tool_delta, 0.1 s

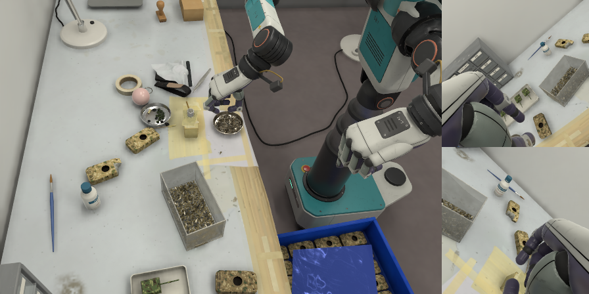R 61 718 664, 0 100 0, -97 0 -23, 7, tips 17 29 104, 18 66 105, 6 36 87, -9 31 78, -19 32 71. L 265 505 363, 0 100 0, 99 0 15, 0, tips 20 -32 122, 21 -63 123, 6 -28 83, -8 -26 81, -18 -28 79. Camera 1636, 6 79 61, 100 -8 0

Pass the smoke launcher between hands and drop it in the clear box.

R509496548500500498500t500498500i500498500m500501501r500500501l501500500 L500500500500500500500t500500500i500500500m500500500r500500498l502500495
